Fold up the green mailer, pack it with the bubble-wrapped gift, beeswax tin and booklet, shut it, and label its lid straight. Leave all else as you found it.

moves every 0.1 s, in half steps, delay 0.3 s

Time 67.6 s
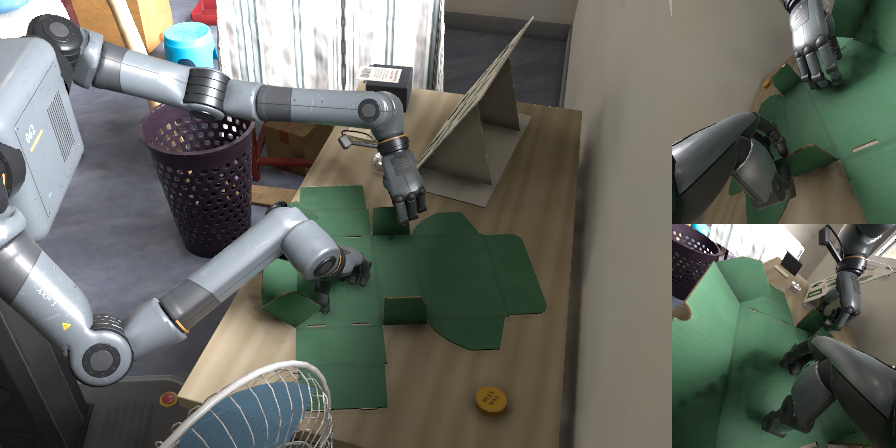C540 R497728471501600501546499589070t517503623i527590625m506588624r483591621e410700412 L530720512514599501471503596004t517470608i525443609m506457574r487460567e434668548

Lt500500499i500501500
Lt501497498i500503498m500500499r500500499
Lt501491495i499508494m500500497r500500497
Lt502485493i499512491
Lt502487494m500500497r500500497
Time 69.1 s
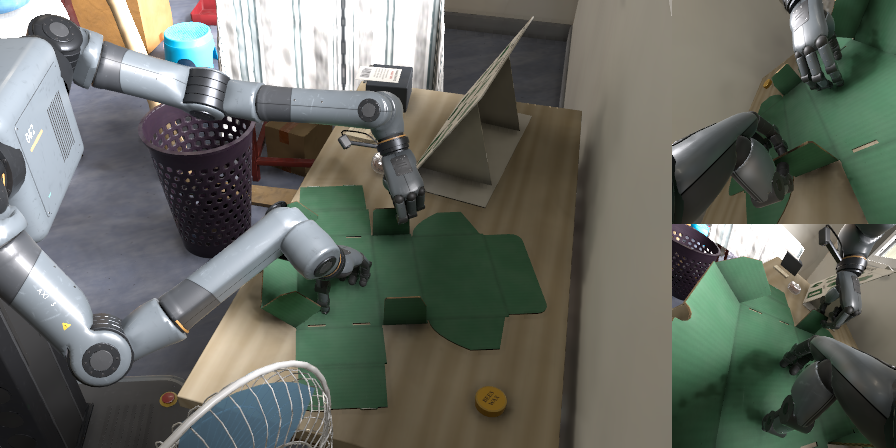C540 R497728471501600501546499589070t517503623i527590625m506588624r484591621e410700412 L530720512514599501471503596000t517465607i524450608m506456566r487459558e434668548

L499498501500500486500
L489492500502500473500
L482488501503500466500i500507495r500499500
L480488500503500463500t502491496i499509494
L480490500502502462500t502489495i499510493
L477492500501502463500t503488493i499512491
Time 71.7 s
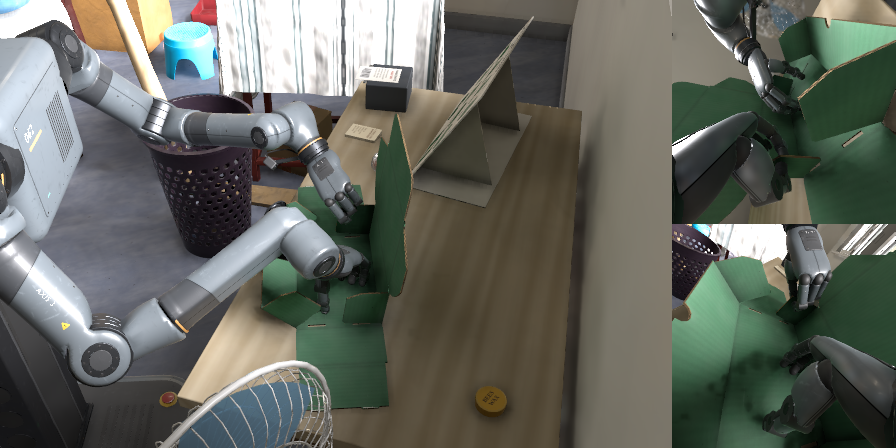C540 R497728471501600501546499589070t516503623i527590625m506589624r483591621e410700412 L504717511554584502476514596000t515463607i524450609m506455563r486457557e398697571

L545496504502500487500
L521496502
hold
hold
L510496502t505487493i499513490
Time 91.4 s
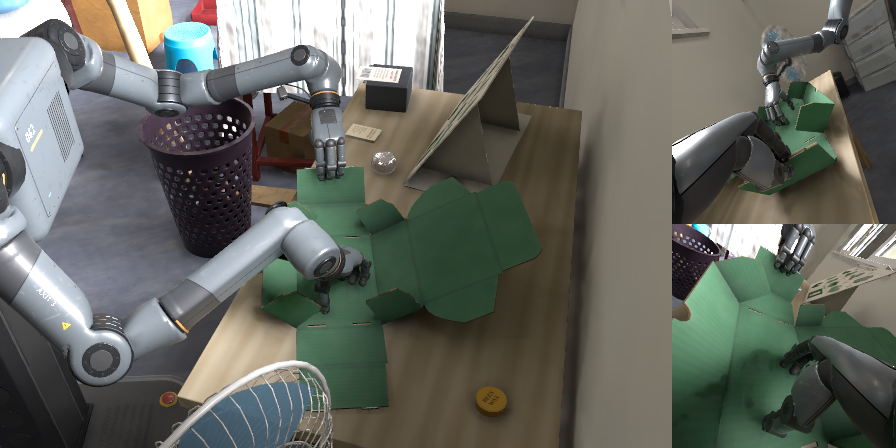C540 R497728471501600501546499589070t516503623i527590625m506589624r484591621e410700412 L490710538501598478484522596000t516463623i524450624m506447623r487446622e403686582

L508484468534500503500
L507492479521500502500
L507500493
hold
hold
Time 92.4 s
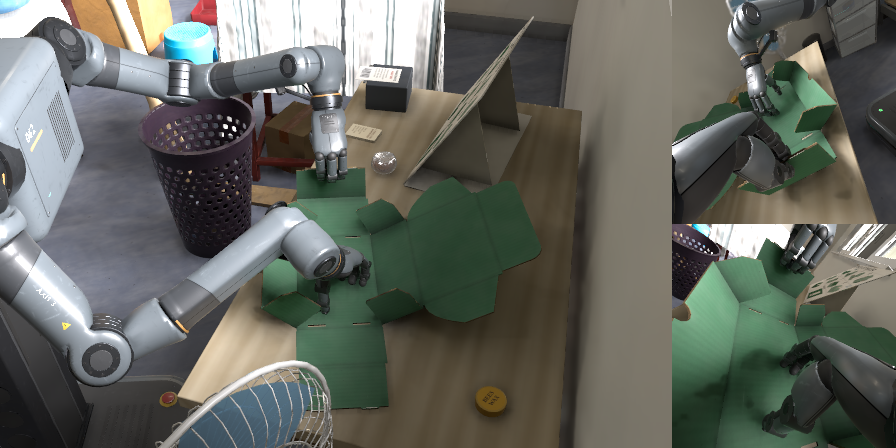C540 R497728471501600501546499589070t516503623i527590625m506589624r484591621e410700412 L490705530499599514484486598000t516463623i524450624m506447623r487446622e412679580

L511480428518500502500
L511494431508500500500
L510504435
L509510438500498500500
L511518442
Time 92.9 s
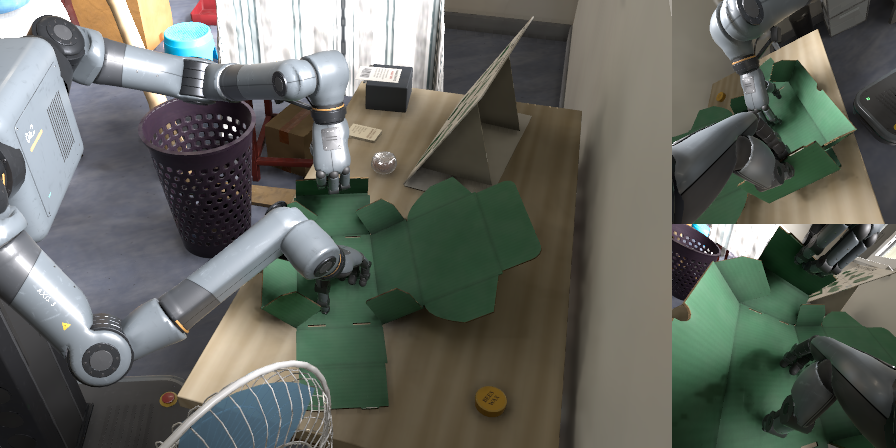C540 R497728471501600501546499589070t516503623i527590625m506589624r483591621e410700412 L491697511497593537485463592000t516463623i524450624m506447623r487445622e425671568

L509524446t505474489i499516493r501509496
L511528451
L509530455
L508524473
L507518493497500500500t505475489i499518491r501511495
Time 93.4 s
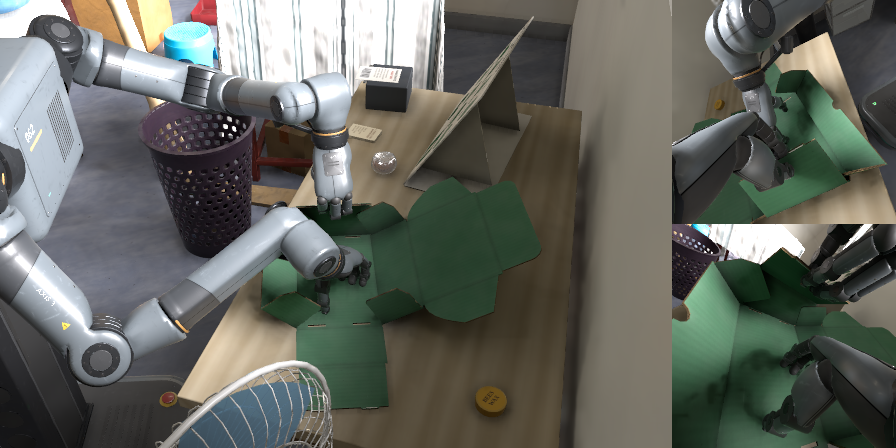C540 R497728471501600501546499589070t516503623i527590625m506589624r484591621e410700412 L492699495497592538484462591000t516463623i524448625m506446624r487444622e430670557

hold
L507512504
hold
hold
hold
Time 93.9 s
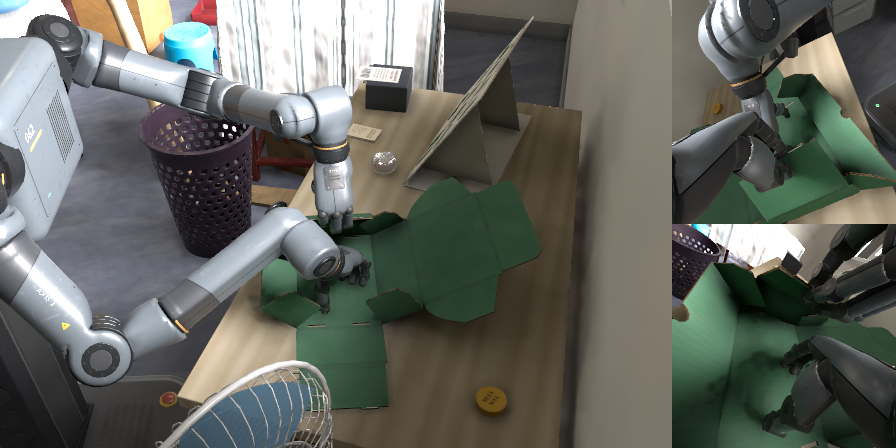C540 R497728471501600501546499589070t516503623i528590625m506589624r483591621e410700412 L492701490497592539484461591000t516463623i524449624m506446624r487444623e432670553

L507504521t503487496i499509497m500504498r500506498
L505494540t500500501i500501500m500501500r500501500
L505492548t500501500i500499500m500499500r500499500
L505492548t500501500i500499500m500498500r500498500
L505492548t500502499i500498499m500497499r500497500
L503494550t500502499i500497499m500497499r500497500
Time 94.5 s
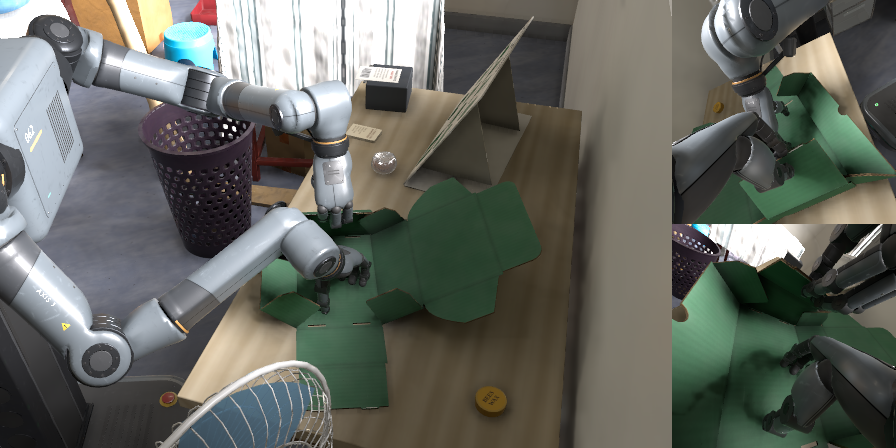C540 R497728471501600501546499589070t516503623i528590625m506589624r483591621e410700412 L492700493497592539484461591001t516464623i524448625m506446624r487443623e431670555

L502492548t500509500i501486501m500491500r499490499
L502486545t501516500i501486500m500488500r499485499
L502468531t501518500i501485500m500487500r498483499
L504448516t501516501i502484500m500484501r499490499
L506434506t500509501r499492499e515454513
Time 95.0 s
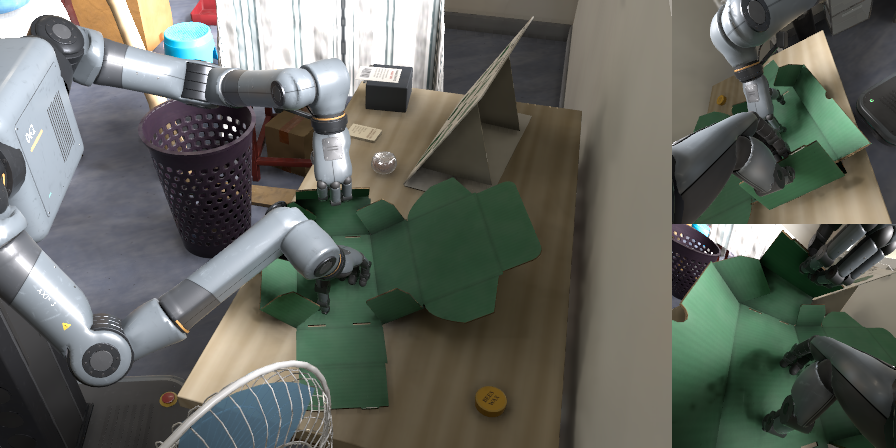C540 R497728471501600501546499589070t516503623i527590625m506589624r484591621e410700412 L491696506498593537484463591010t516468623i524443624m506441624r486438623e428670564

L506432503t500503500r500496499e517438520
L506458503t500499500m500497500e510458513
L506488500e504486501
Le500498500
hold
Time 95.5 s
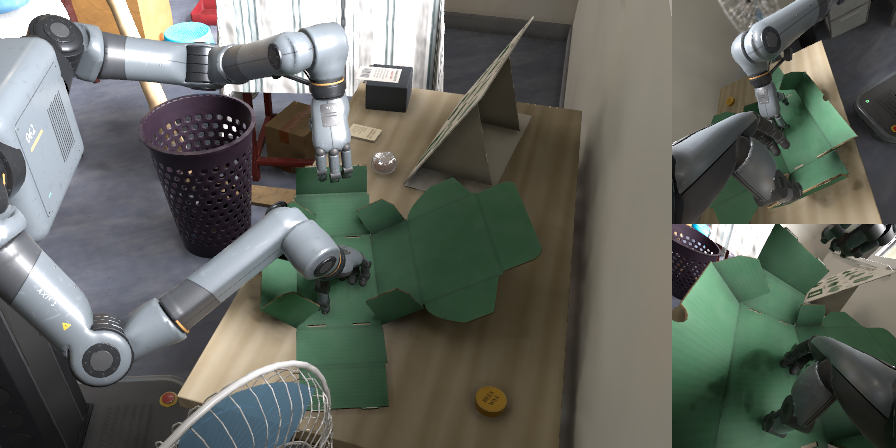C540 R497728471501600501546499589070t516503623i527590625m506589624r483591621e410700412 L491682511498593538484462591050t517488624i526421625m506421625r484420621e430661569

L504506499499498499500
L497512491494486494500
L490518481490474490500
L486522477489468489500
L485522479489466489500
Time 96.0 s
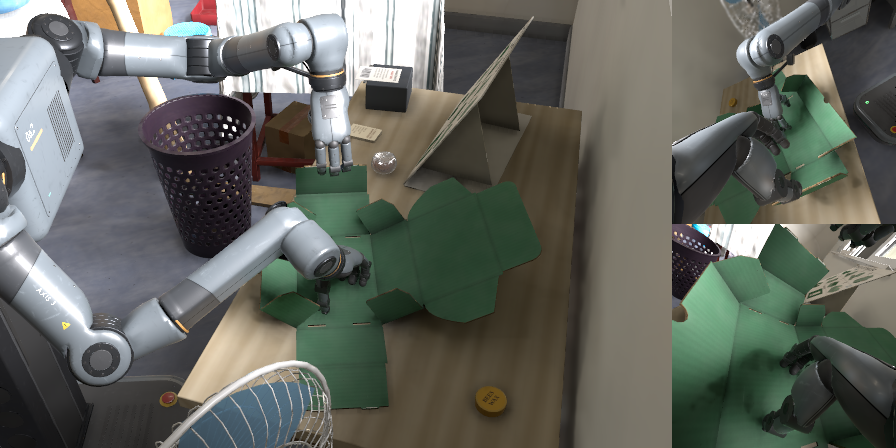C540 R497728471501600501546499589070t516503623i527590625m506589624r483591621e410699412 L491680511498593537483463591050t517486624i527420625m506420625r484420621e430660569

L485524479489466489500
L485524479489468489500
L486522477489468489500
L486522477489468489500
L483522477489468489500
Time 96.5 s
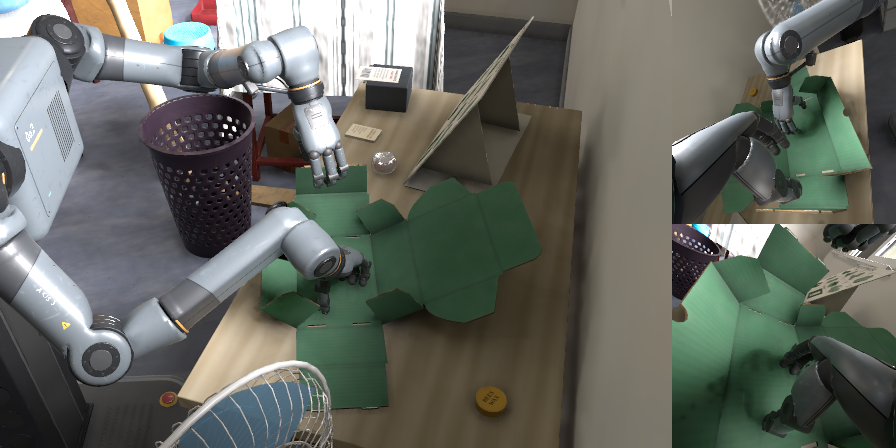C540 R497728471501600501546499589070t516503623i527590625m506589624r483591621e410699412 L486684505499596528457474586050t517486624i527420625m506420625r484420621e424668574

L483524477489468489500
L485524479489468489500
L483524477490468487500
L483522477490468487500
L483522477489468489500
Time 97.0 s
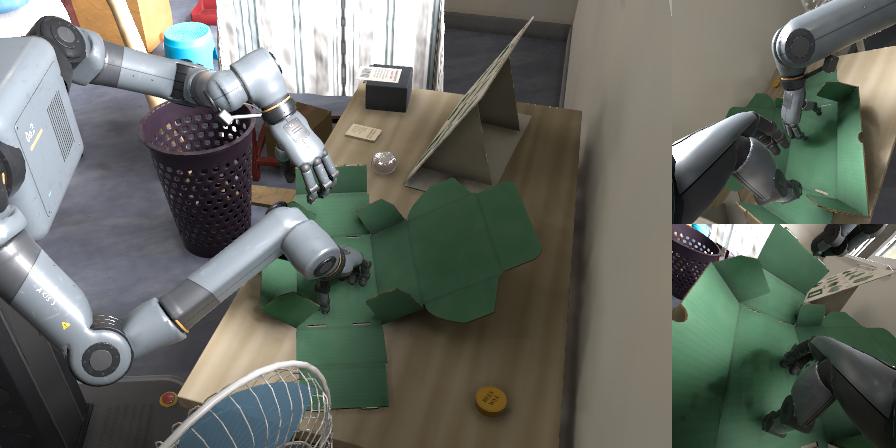C540 R497728471501600501546499589070t516503623i527590625m506589624r483591621e410699412 L481689499503598517430490570050t517486624i527420625m506420625r484420621e417677575

L485524476489468489500
L485524476489468489500
L483524477489466489500
L483524477490466487500
L483524477490468487500
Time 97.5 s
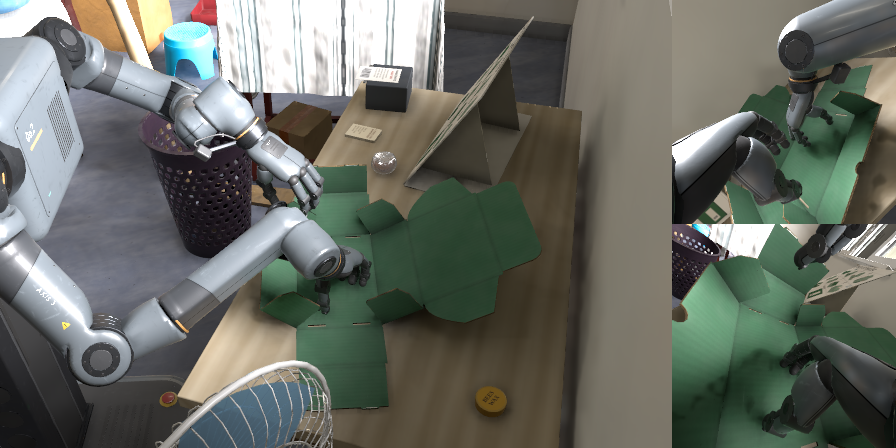C540 R497728471501600501546499589070t516503623i527590625m506589624r483591621e410699412 L474695492512599508410508542050t517486624i527420625m506420625r484420621e411686572

L483524477489468489500
L483524477489468489500
L486522477492470489500
L495514486494482494500
L501506496499494499500
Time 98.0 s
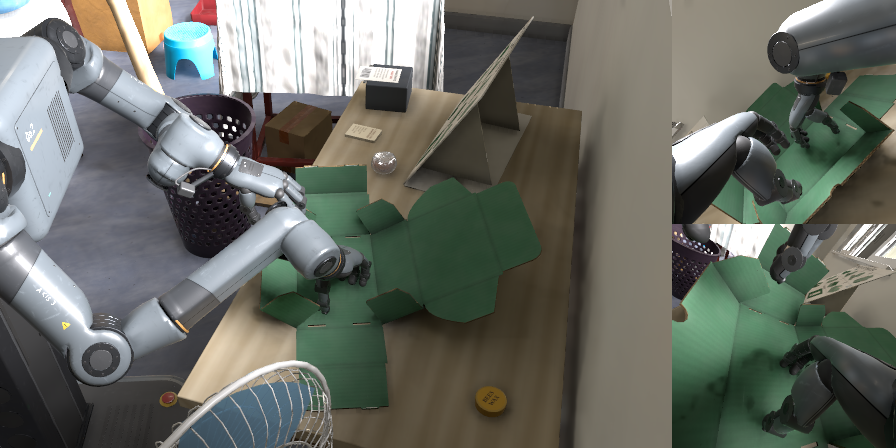C540 R497728471501600501546499589070t516503623i527590625m506589624r483591621e410699412 L469700485523597502403522510050t517486624i527420625m506420625r484420621e406695565

hold
hold
L506522500e498500510
L504542499e491502514
L503550500
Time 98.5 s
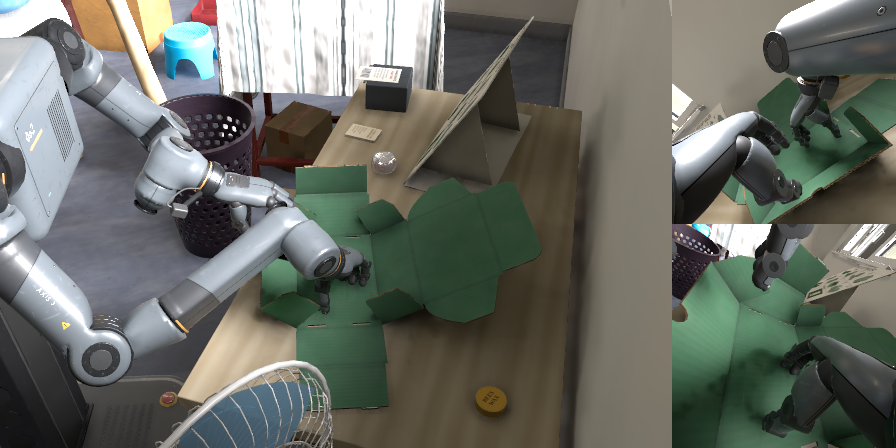C540 R497728471501600501546499589070t516503623i527590625m506589624r483591621e410699412 L466703482528596502404528495050t517486624i527420625m506420625r484420621e404698560

L503550500
L504550501
L504546501
L503530500
hold
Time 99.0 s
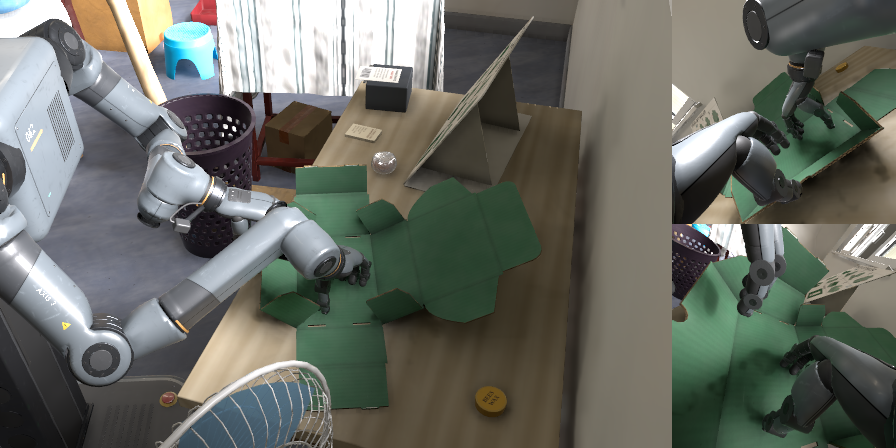C540 R497728471501600501546499589070t516503623i527590625m506589624r484591621e410699412 L466712482528596502404528495050t517486624i527420625m506420625r484420621e401699562

hold
hold
L511502500500500503500t500494500i500505500m500505500r500505500
L517500500
L518498499500500503500i499506500m500506500r500505500
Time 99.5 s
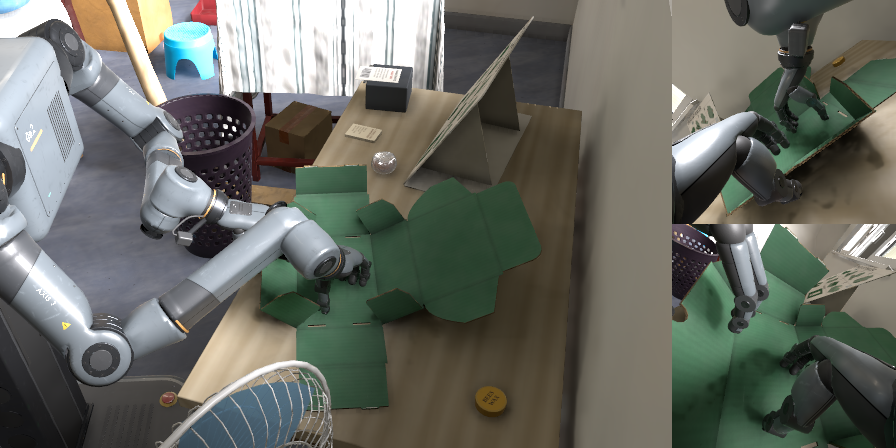C540 R497728471501600501546499589070t516503623i527590625m506589624r483591621e410699412 L465718482528596502404528495050t517486624i527420625m506420625r484420621e399700563

L517500500t500496500i499506500m500506500r500505500
L518500502500500503500t500501500i499506500m500506500r500505500
L518500502i499507500m500506500r500505500
L518500502500500503500i499507500m500506500r500505500
L518500502499500504500i499507500m500506500r500505500e511494500
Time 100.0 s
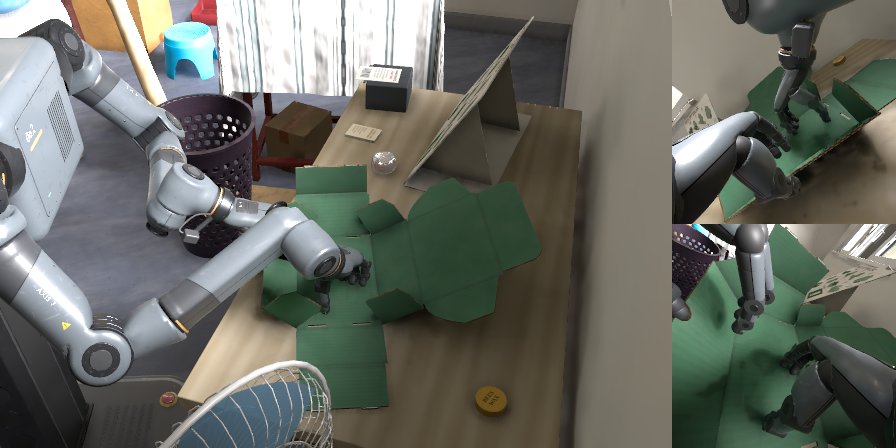C540 R497728471501600501546499589070t516503623i527590625m506589624r484591621e410699412 L468717482526597502404526495037t517481624i526428625m506428625r485426621e400700562

L520500500500500506500i499507500m500506500r500505500
L520498500500500508500i499507500m500506500r500505500
L518496502498500510500i499507500m500506500r500505500
L518496502498500513500i499507500m500506500r500505500
L517496500500500514500i499507499m500506500r500505500
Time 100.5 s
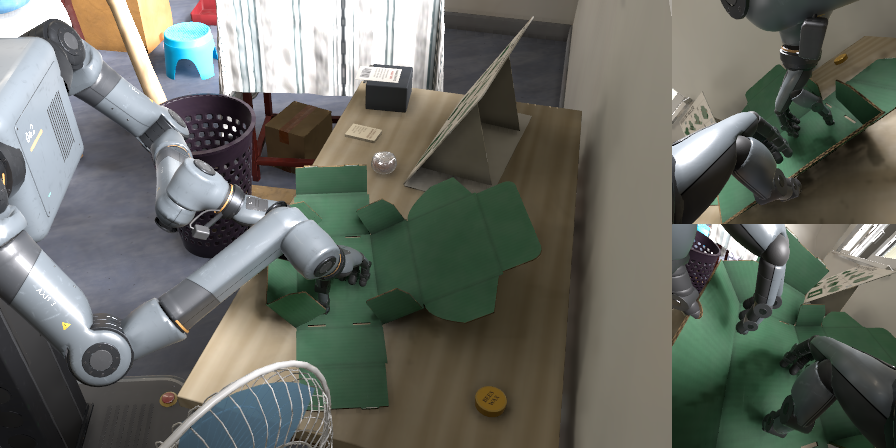C540 R497728471501600501546499589070t516503623i527590625m506589624r483591621e410700412 L472716482522597502403523495030t517484624i525438625m506437625r486434621e403698562

L518496499498500513500m500506500r500505500
L520496500498500510500t500495499m500504499r500506500
L517496500500500508500t500488499i500504499m500501499r501510500
L517496500500500508500t501478496i499509496m500502497r501509500
L517496500498500510500t502471493i499514494m500505497
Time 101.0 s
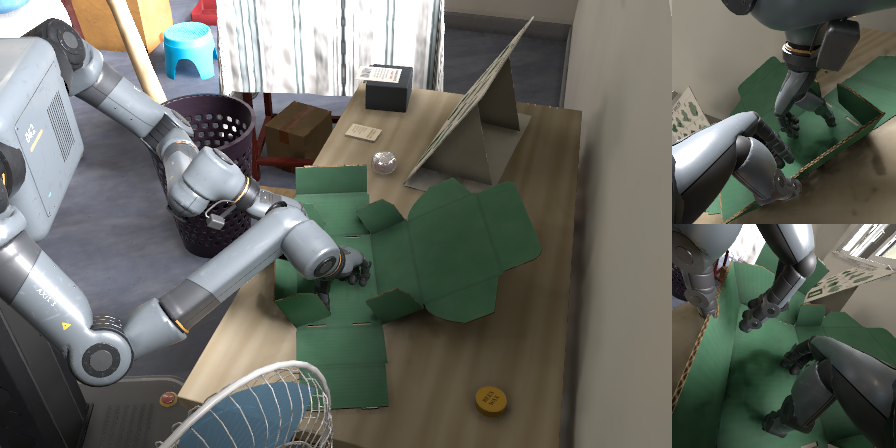C540 R497728471501600501546499589070t516503623i527590625m506589624r484591621e410700412 L475715483512599500401512495021t517485624i524448625m506446625r486441621e406697559

L517496500498500513500t503473492i499512494m500505497
L516498502498500513500t503477492i499511495m500507498r500502500
L513504502500500508500i499514494m500506499
L511510500t502478492i499515493m500505499
L510518502t503477492m500505499
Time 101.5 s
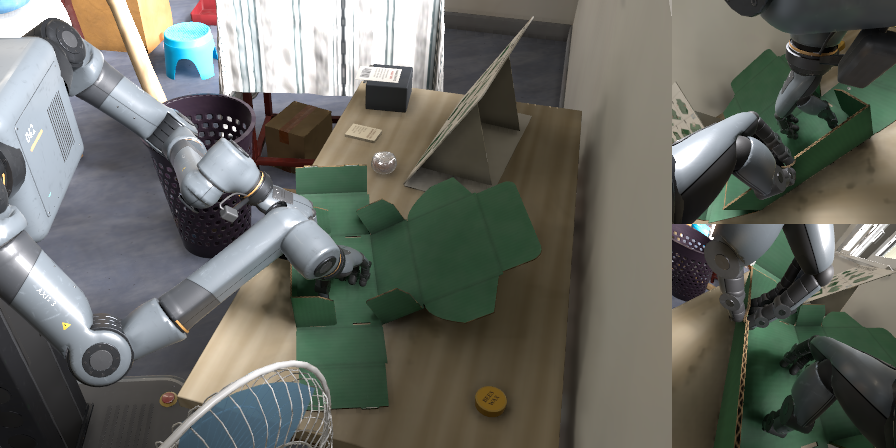C540 R497728471501600501546499589070t516503623i527590625m506589624r483591621e410700412 L478714483502600500400502495000t517469622i523455622m506451621r487451621e409696556

L510524502t503476491
L508526500t503475491
hold
Li499512494
hold
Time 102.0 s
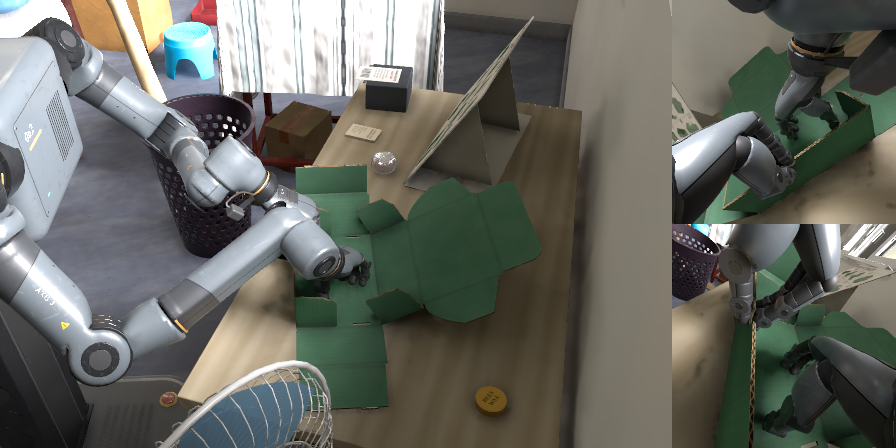C540 R497728471501600501546499589070t516503623i528590625m506589624r483591621e410699412 L479714483500600499400500495000t517469622i523456622m506455622r487452621e410696555

R500526497t501501500m500501500
R501500496t501494500i501506499m500508500r499506499
R501468496t501482497i502517496m500519498r498516498
R506436497t501479495i502524493m500524495r498519496
R509428497501502501500t500480493i502520493m500520494r498516496 L501524501
R520444497507512510500m500511496r499513496
R533466496511522517500
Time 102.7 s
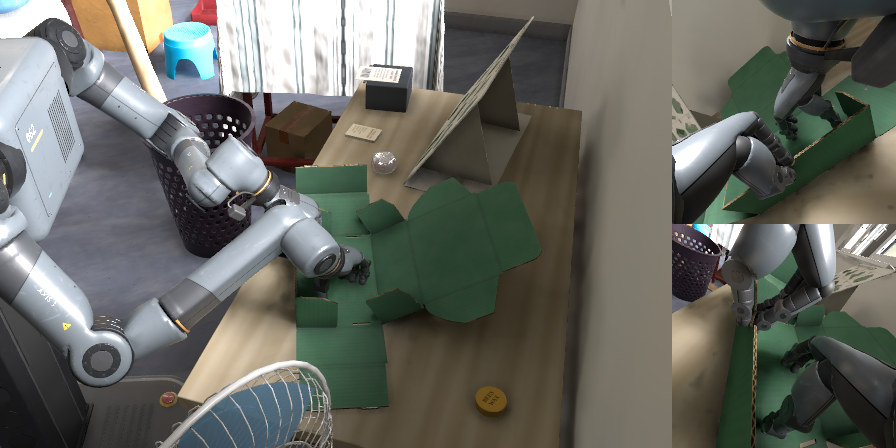C540 R497725470500600500546500589083t517497623i528597624m506597624r483597621e411699412 L480714483500600499400500495000t516470622i523457622m506455622r487452621e410696555

R540484498511526520500
R540494498512526521500
R540498495512526521500
R538498494514528520500
R535496494512528519500
